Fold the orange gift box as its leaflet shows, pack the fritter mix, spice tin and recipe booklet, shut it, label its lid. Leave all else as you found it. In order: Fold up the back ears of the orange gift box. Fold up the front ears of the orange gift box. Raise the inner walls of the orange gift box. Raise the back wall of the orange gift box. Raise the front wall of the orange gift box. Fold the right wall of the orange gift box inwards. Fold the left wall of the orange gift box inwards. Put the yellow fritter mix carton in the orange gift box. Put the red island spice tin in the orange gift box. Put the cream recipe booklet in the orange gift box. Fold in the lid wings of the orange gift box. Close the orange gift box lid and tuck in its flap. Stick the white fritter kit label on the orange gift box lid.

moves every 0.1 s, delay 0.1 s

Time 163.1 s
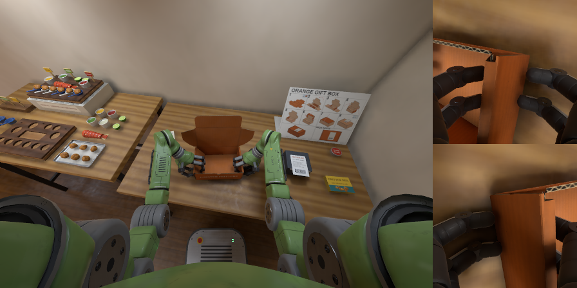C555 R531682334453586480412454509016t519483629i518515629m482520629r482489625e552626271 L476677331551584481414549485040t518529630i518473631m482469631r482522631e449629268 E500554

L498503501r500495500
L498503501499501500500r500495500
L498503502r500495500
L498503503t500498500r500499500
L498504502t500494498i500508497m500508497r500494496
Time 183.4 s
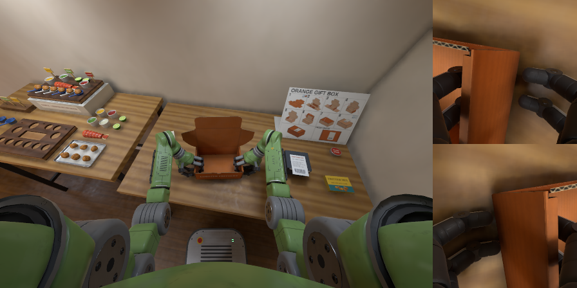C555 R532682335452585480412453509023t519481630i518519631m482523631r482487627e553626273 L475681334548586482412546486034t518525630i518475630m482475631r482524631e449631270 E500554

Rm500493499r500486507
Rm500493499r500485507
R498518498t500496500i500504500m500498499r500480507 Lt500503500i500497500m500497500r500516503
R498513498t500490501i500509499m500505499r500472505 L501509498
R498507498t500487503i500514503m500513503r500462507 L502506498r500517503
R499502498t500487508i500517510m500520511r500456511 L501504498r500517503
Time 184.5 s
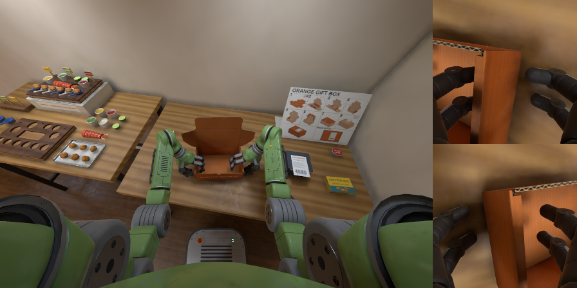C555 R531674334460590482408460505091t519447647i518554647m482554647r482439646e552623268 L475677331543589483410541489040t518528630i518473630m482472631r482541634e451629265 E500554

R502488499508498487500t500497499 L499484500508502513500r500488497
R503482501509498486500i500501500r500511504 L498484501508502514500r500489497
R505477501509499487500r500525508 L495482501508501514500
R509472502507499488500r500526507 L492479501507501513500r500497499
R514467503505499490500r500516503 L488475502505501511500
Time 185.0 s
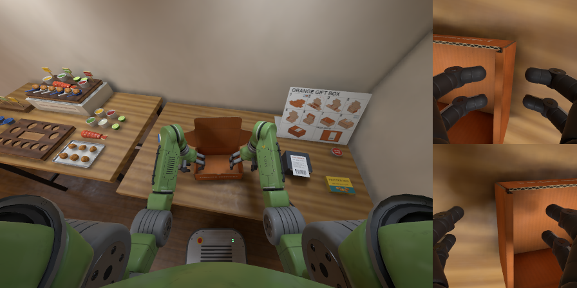C555 R534664335484599496401484498096t519444646i518556646m482556647r482436645e548620262 L472667332519598496402519495040t518528630i518473630m482472631r482529631e452626261 E500554

R517467500503502493500 L484471501503501508500
R517477490501509496500r500503501 L479470496502501506500
R520488484499515498500 L480474492502500505500
R532495489499518498500 L489486493
R544498498499519499500
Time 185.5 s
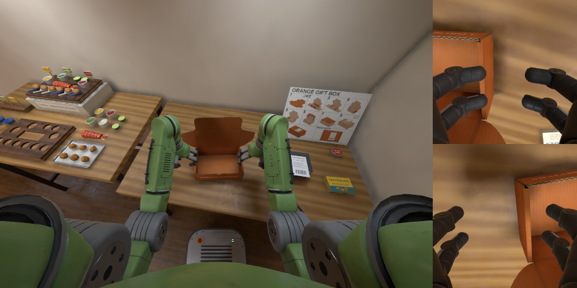C555 R546654331491600501402491516096t519444646i518556646m482556647r482443647e550615258 L463654331509600501400509497040t518528630i518473630m482472631r482528631e452617258 E500554

R550501507499519499500
R550501512499519499500 L500501501
R549501513499519499500
R548500512499518498500
R549499512499519498500
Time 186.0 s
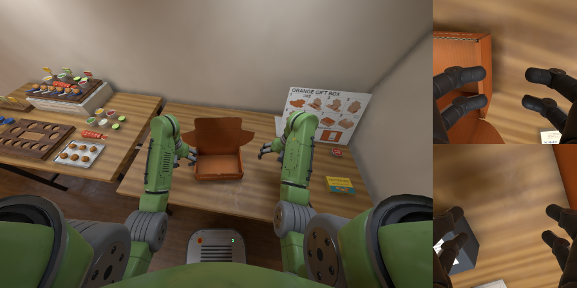C555 R576654337493600501415493552096t519444646i518556646m482556647r482444647e556614265 L463654331508600500400508497040t518528630i518473630m482472631r482528631e452617258 E500554

R549499513500519498500
R548500513500519498500
R548500512499519499500e521494520 L500500499
R547501507500519499500e522495517 Le500498500
R546502500500519498500
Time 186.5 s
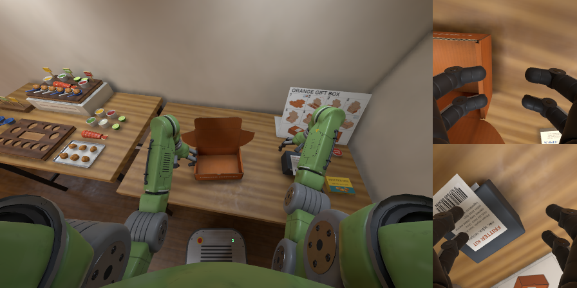C555 R599654343494600502436495577096t519444646i518556646m482556647r482444647e567612276 L463654331508600500400508497040t518528630i518473630m482472631r482528631e452617258 E500554

R544504491500519498500
R543504483500519498500
R542506476500519498500
R541507472499519498500
R541508471499519499500
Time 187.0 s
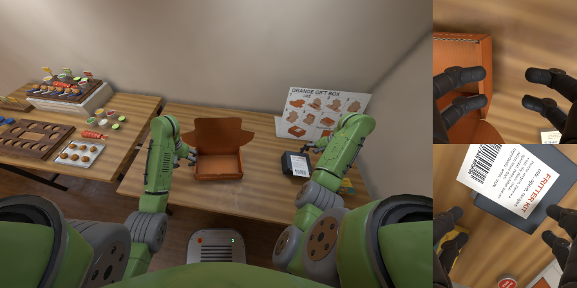C555 R623658334497600502467497594096t519444646i518556646m482556647r482444647e577615276 L463654331508600500400508497040t518528630i518473630m482472631r482528631e451617258 E500554

R541507472499518499500
R541507472499519499500
R540507472499519498500
R541507472499519498500
R535506475499516499500
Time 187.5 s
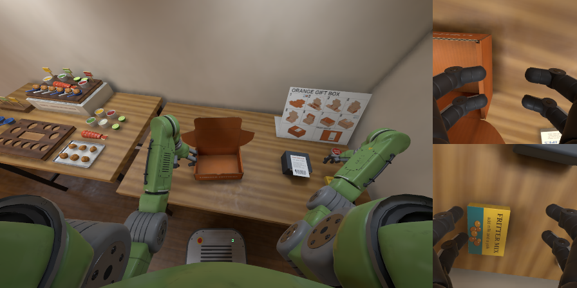C555 R646662319499600501502499600096t519444646i518556646m482556647r482444647e587616272 L462654331508600500400508497040t518528630i518473630m482472631r482528631e451617258 E500554

R519503486500509499500
R505500495
hold
hold
R498499500
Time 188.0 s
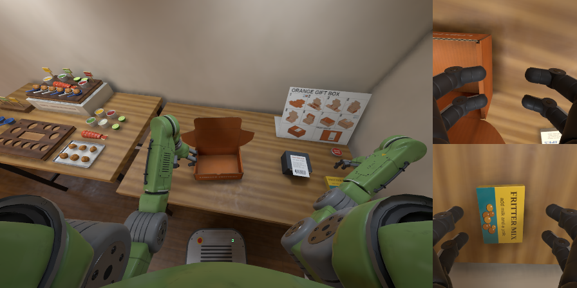C555 R651663315500600501510499599096t519444646i518556646m482556647r482444647e590617272 L462654331508600500400508497040t518528630i518473630m482472631r482528631e451617258 E500554

hold
R499499499 L499499498
R499498498 L499498496
L498498496
R499498498
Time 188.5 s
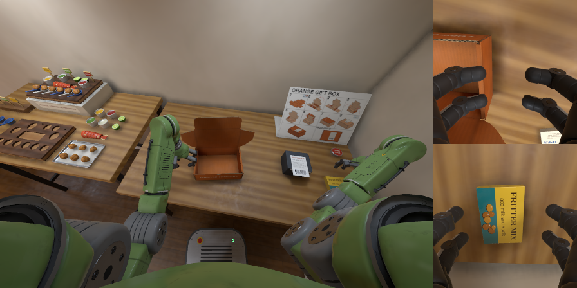C555 R651663315500600501510499599096t519444646i518556646m482556647r482444647e589616272 L462654330508600500400508497040t518528630i518473630m482472631r482528631e451617257 E500554

hold
L499499499
hold
R501504498
R507515496
R511524495e506503500
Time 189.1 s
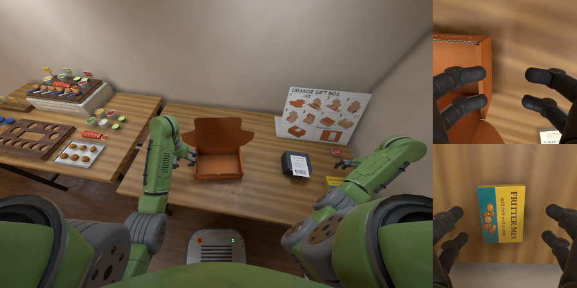C555 R652664315499600501510499599096t519444646i518556646m482556647r482444647e590618271 L462654330508600500400508497040t518528630i518473630m482472631r482528631e451616257 E500554

R512527496500500499500e506504500
R510526496
R505521497
R501515498
R499512499
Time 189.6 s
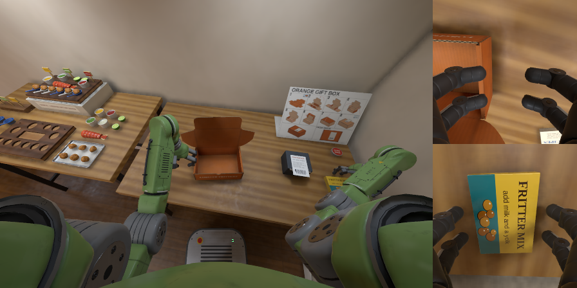C555 R657678313500600500510500599096t519444646i518556646m482556647r482444647e592620271 L462653330508600500400508497040t518528630i518473630m482472631r482528631e451616257 E500554

R499508499500500500500
R499504499
R499501499
hold
hold
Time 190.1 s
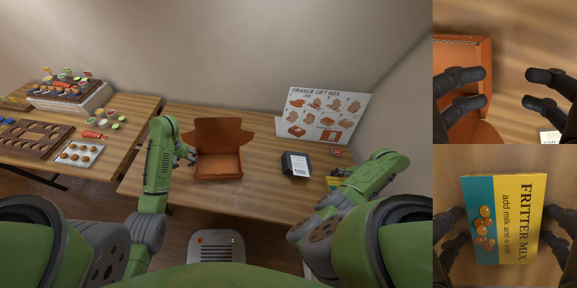C555 R657681313500600500510500599096t519444646i518556646m482556647r482444647e592621271 L462653330508600500400508497040t518528630i518473630m482472631r482528631e451616257 E500554

hold
hold
R499498498
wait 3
Rt500504500i500495500m500496500r500504500
Rr500505500
Rt500504500i500494500m500495500
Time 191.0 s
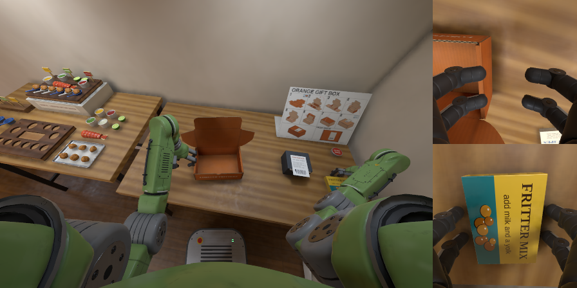C555 R657681313500600500510500599090t519447646i518553646m482553647r482446647e592621271 L462653330508600500400508497040t518528630i518473630m482472631r482528631e451616257 E500554

Ri500494500m500495500r500505500
Rt500502500i500494500m500495500r500505500
Rt500502500i500494500m500495500r500505500
Rt500503500i500499500m500495500r500505500
Rt500504500m500495499r500505499
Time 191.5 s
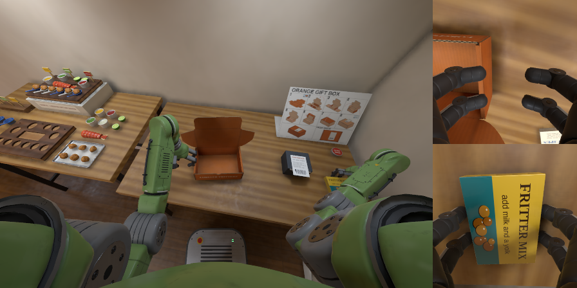C555 R657681313500600500510500599080t519450646i518546646m482547647r482452647e592621271 L462653330508600500400508497040t518528630i518473630m482472631r482528631e451616257 E500554

Rt500504500m500497499r500501500
Rt500504500m500501500r500499500
Rt500501500i500495500m500495500r500505500
Rt500504500i500489500m500489500r500511500
Rt500508500i500484499m500482499r500516499
Rt500509500
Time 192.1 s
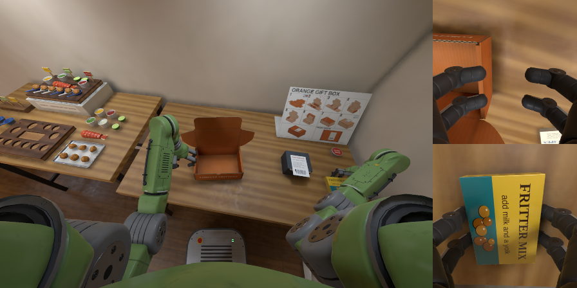C555 R657681313500600500510500599076t519453646i518545646m482545646r482454646e592621271 L462653330508600500400508497040t518528630i518473630m482472631r482528631e451616257 E500554

R499496499i500487499m500485499 L492500500
R499488499r500516499 L474500505
R499478499 L458500509
R499469499 L452500510
R499464499 L452499510
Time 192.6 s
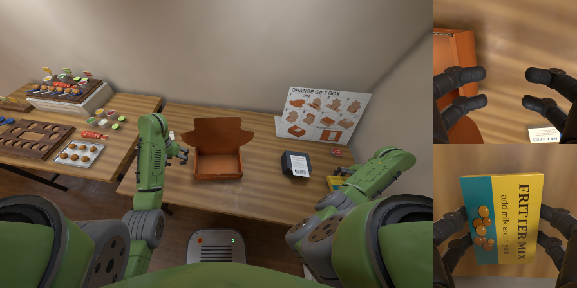C555 R657673313500600500510500599075t519454646i518544646m482544646r482454646e592618271 L447654334509600500400509497040t518528630i518473630m482472631r482528631e448615261 E500554

R499461499 L452499511
R499462501 L461499509
R500464504500499500500 L479500504
R500471505500498500500 L494500500
R500484503
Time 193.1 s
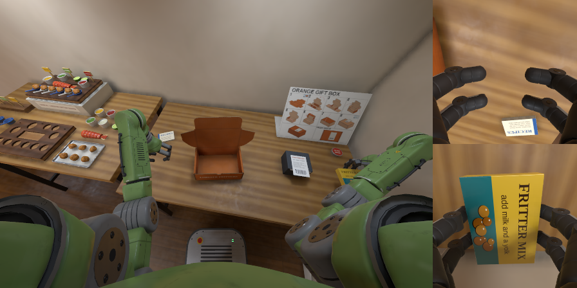C555 R657653315500600500509499600075t519454646i518544646m482544646r482454646e594610273 L432654337509600500400509497040t518528630i518473630m482472631r482528631e445613266 E500554

hold
R499499499 L499499499
hold
R491498503500498500500
R472499512500492500500
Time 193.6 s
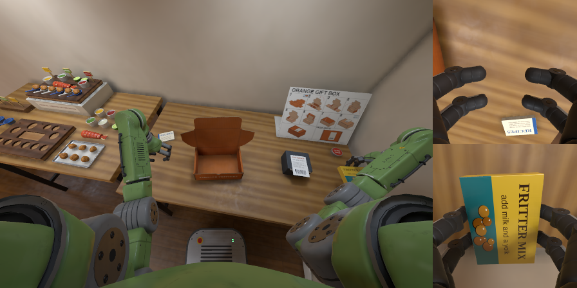C555 R656653316500600500508500600075t519454646i518544646m482544646r482454646e594609273 L432653338508600500400508497040t518528630i518473630m482472631r482528631e444613266 E500554

R456499520500487500500
R450498524500485500500
R449498524500485500500
R449499524500485500500
R451499523500485501500
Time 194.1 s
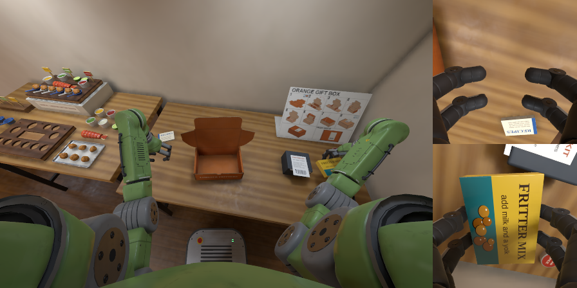C555 R631653328501600500481500598075t519454646i518544646m482544646r482454646e579613274 L432653338508600500400508497040t518528630i518473630m482472631r482528631e445613265 E500554

R451499523500485501500
R451499523500485500500
R450499523500485501500
R450498520500485501500
R450499512500485501500
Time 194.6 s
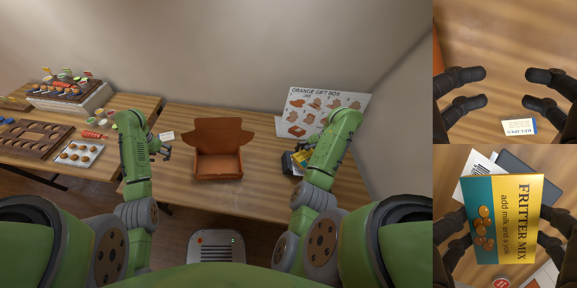C555 R602653341500600500452500588075t519454646i518544646m482544646r482454646e568614276 L432653337508600500400508497040t518528630i518473630m482472631r482528631e445613265 E500554

R449499503500485500500e478498491
R449499492500485500500
R449499485500485501500
R450500480500486501500
R449499480500486501500
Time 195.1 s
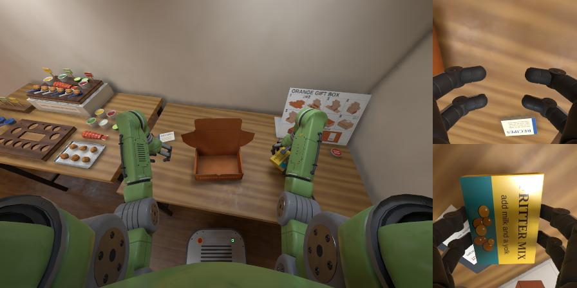C555 R575655336501600500430501571075t519454646i518544646m482544646r482454646e556616267 L432655338508600500400508497040t518528630i518473630m482472631r482528631e445614265 E500554

R449499481500485501500e484498475 Le500501501
R448499485500485501500
R448500489499485501500
R446501493499485501500
R446499497500485501500
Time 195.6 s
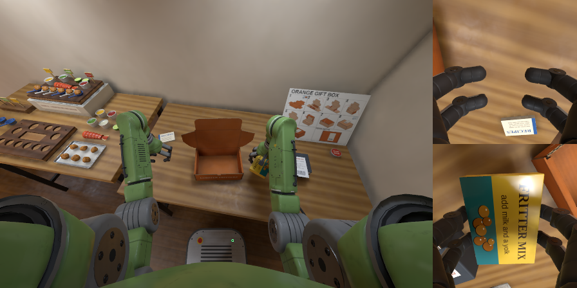C555 R549655330501600500414501551075t519454646i518544646m482544646r482454646e549616257 L432655338508600500400508497040t518528630i518473630m482472631r482528631e445615266 E500554

R446499498500485501500
R445499499500485501500
R445500499500486501500
R446499499500486501500
R446499500500485501500
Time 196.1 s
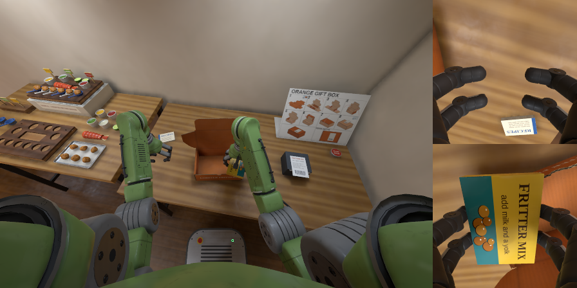C555 R519655330501600500403501526075t519454646i518544646m482544646r482454646e543617261 L432655338508600500400508497040t518528630i518473630m482472631r482528631e445615266 E500554

R446499501500485501500
R450499508500485501500
R459499523500485501500
R472498530500488501500
R487498520501493501500
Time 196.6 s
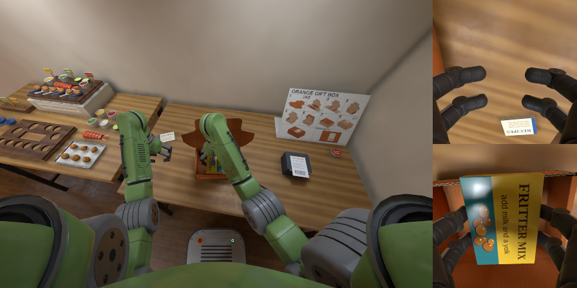C555 R495655339501600499400501498075t519454646i518544646m482544646r482454646e532615274 L433656338508600500400508497040t518528630i518473630m482472631r482528631e446615265 E500554

R498498506501498501500
hold
hold
hold
R501500500500500501500
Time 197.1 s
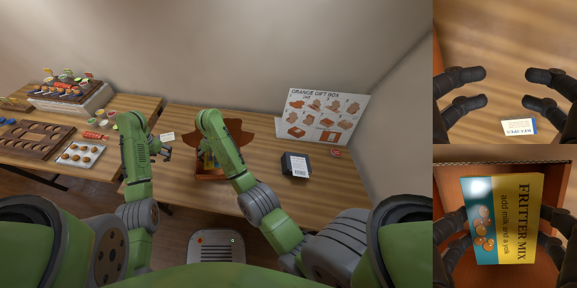C555 R495655339500600500400500497075t519454646i518544646m482544646r482454646e531615275 L432655338508600500400508497040t518528630i518473630m482472631r482528631e445615266 E500554

R502501501
hold
hold
hold
R502513502
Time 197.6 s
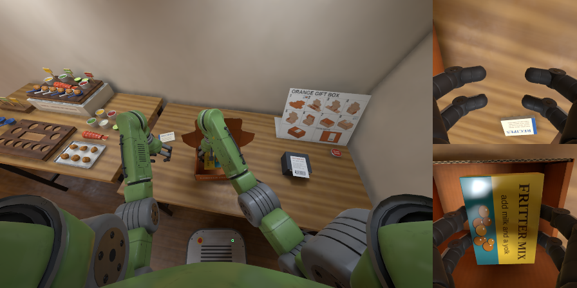C555 R495655339500600500400500497075t519454646i518544646m482544646r482454646e532615275 L432655337508600500400508497040t518528630i518473630m482472631r482528631e445615265 E500554

R501527506
R501532505
R501530502
R501530500
R500529499501500500500
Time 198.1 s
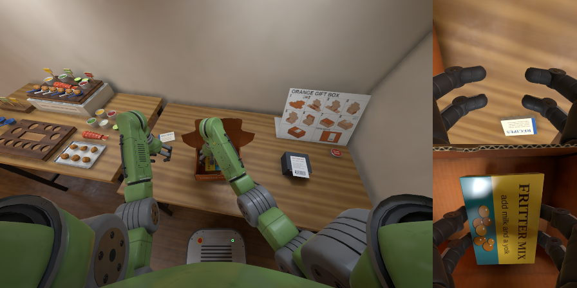C555 R495672342500600499400500497075t519454646i518544646m482544646r482454646e532624275 L433656337508600500400508497040t518528630i518473630m482472631r482528631e445615265 E500554

R500524499
R501518499
R501513499
R501509499
hold
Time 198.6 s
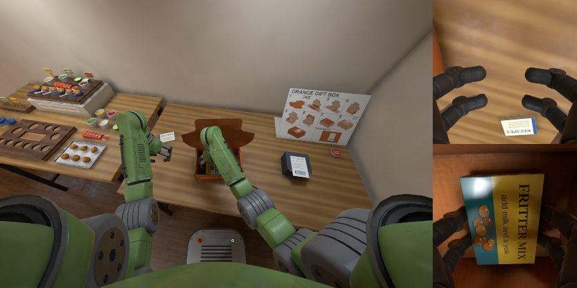C555 R495682342500600500400500497075t519454646i518544646m482544646r482454646e532628274 L432655338508600500400508497040t518528630i518473630m482472631r482528631e445615265 E500554

hold
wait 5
R500499498
hold
hold
hold
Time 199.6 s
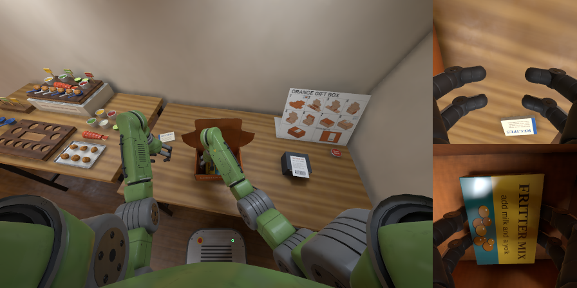C555 R495682342500600500400500497075t519454646i518544646m482544646r482454646e532628274 L432655338508600500400508497040t518528630i518473630m482472631r482528631e445615265 E500554

L501500499
R501500499e500496501 Le500498501
Re500492500 Le500496500
R501499499e500491500 Le500495500
Re500493500 Le500496500
R501499499e500495500 L501499498e500497500
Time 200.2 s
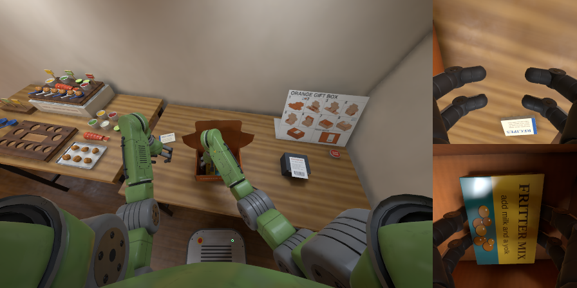C555 R495685342500600500400500497075t519454646i518544646m482544646r482454646e533628274 L433659338508600500400508497040t518528630i518473630m482472631r482528631e445616265 E500554

Re499499501 Le500500501
Re500500501 L500499499e500500501
Le499500502
Re500499501 Le500499501
hold
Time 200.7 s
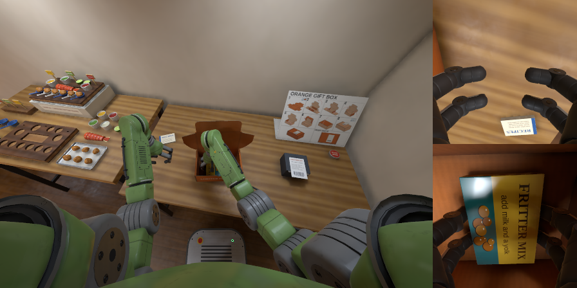C555 R495686342500600500400500497075t519454646i518544646m482544646r482454646e533628274 L432659338508600500400508497040t518528630i518473630m482472631r482528631e445616265 E500554

hold
hold
hold
Re500499501 Le499508504
L501499499
Rt500507500i500490500m500489500r500512500 L502499498
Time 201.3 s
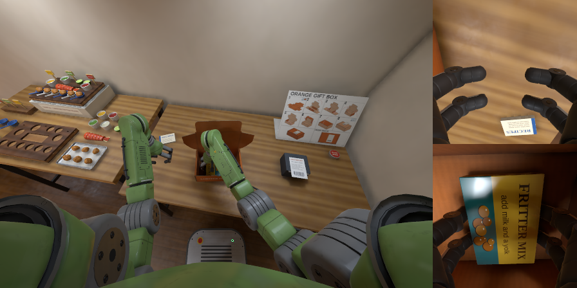C555 R495685342500600500400500497075t519454646i518544646m482544646r482454646e533627274 L432659337508600500400508497040t518528630i518473630m482472631r482528631e445618265 E500554

R500499500t500503500i500496500m500496500r500505500 L508498486
R500499500500500500500t500499500i500501500m500501500r500499500 L515499472
Rt500499500i500501500m500501500r500499500 L519499464
Rt500498500i500502500m500501500r500498500 L519499465
R501496499t500498500i500502500m500502500r500498500 L513499477
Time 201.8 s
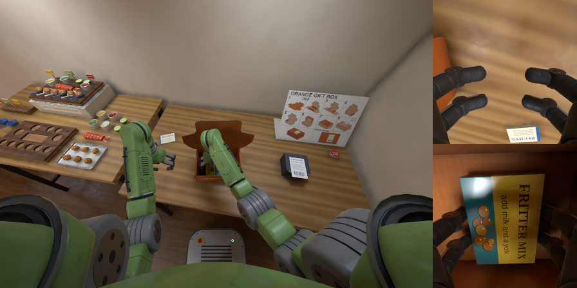C555 R495685342500600500400500497080t519451646i518547647m482547647r482452647e532627275 L440658324508600501400508497040t518528630i518473630m482472631r482528631e449619252 E500554

R500492500t500495500i500506500m500506500r500495500 L505500491
R500500500t500494500i500508500m500508500r500494500 L500501500500500500500
hold
Rt500498500 L501499499
Rm500501500
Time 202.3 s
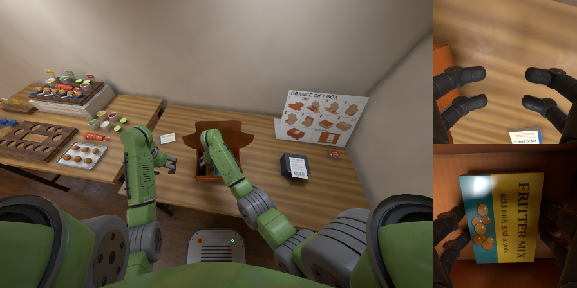C555 R495685342500600500400500497093t519445647i518554647m482554647r482446647e532627274 L440658323508600502400508497040t518528630i518473630m482472631r482528631e450620250 E500554

hold
L501499499500500500500
R501500500
hold
R500499500
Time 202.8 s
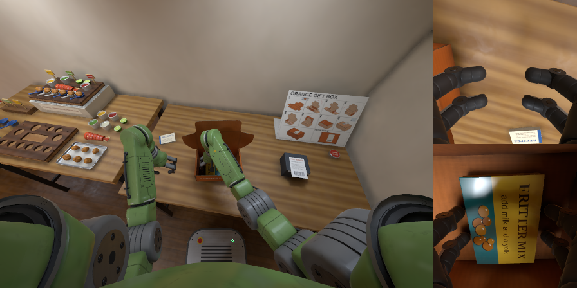C555 R495685342500600500400500497093t519445647i518554647m482555647r482446647e532627275 L440658324508600502400508496040t518528630i518473630m482472631r482528631e449619251 E500554

R500495500
R501489500
R501479500
R501469499
R500463497
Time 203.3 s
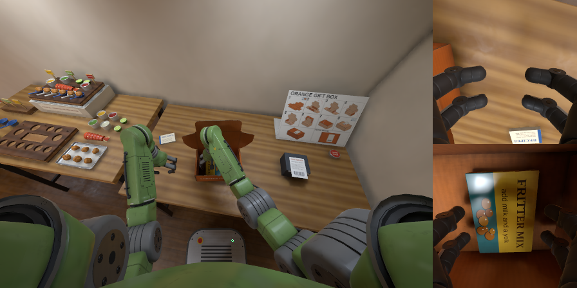C555 R495676342500600500400500497093t519445647i518554647m482555647r482446647e532624275 L440658324508600502400508497040t518528630i518473630m482472631r482528631e449619251 E500554

R501461493
R505464483499503500500
R512469474499506500500
R525479473499510500500
R537489478499513500500 L501499498
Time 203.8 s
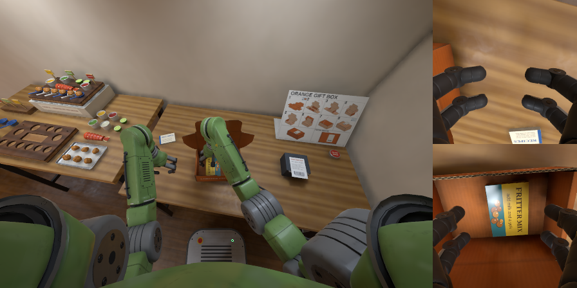C555 R501659333499600500400499506093t519445647i518555647m482555647r482446647e536619268 L440658324508600502400508497040t518528630i518473630m482472631r482528631e450619251 E500554

R546496487499515500500
R552499495499515499500
R554501499499515499500
R554501500500515499500
R555500499500515499500e512498489
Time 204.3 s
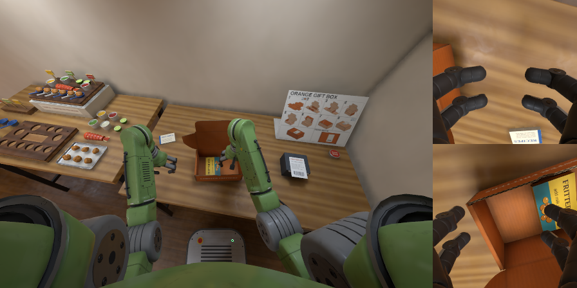C555 R527659331499600500405499533093t519445647i518555647m482555647r482446647e545620260 L440658324508600502400508497040t518528630i518473630m482472631r482528631e449619251 E500554

R555499498500515499500e511496492
R554499499500515499500e509497495 Le500500500
R553499500500515499500
R550495505500514499500
R546489511500514499500
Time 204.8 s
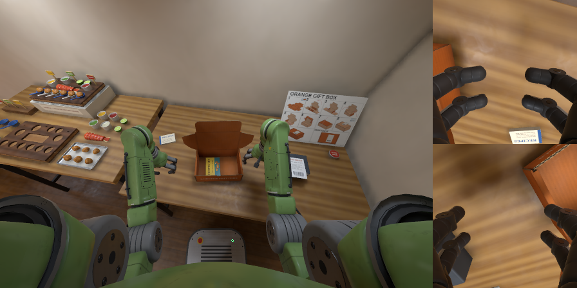C555 R557658333499600500419499559093t519445647i518554647m482555647r482446647e550619259 L440659324508600502400508497040t518528630i518473630m482472631r482528631e449620251 E500554

R540482518500515499500
R536477523500515499500
R533473527500515499500
R532470529500514499500
R531469530500514499500
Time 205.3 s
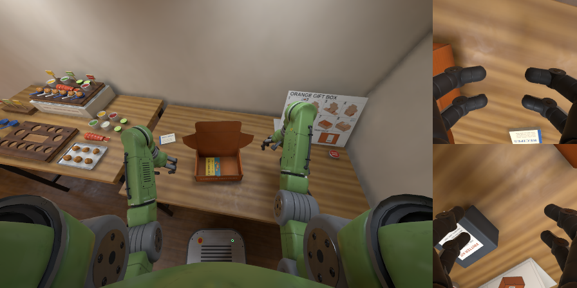C555 R574646345499600499436500577093t519445647i518555647m482555647r482446647e557609275 L440659324508600502400508497040t518528630i518473630m482472631r482528631e449620251 E500554

R530471528501514499500
R519481518501509500500
R506492506501503500500
R500498499
hold
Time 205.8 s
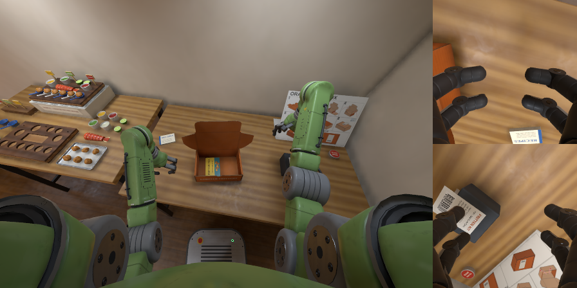C555 R583638353499600500447500585093t519445647i518555647m482555647r482446647e562602284 L440659323508600502400508497040t518528630i518473630m482472631r482528631e449620250 E500554

hold
hold
hold
R499500500
hold
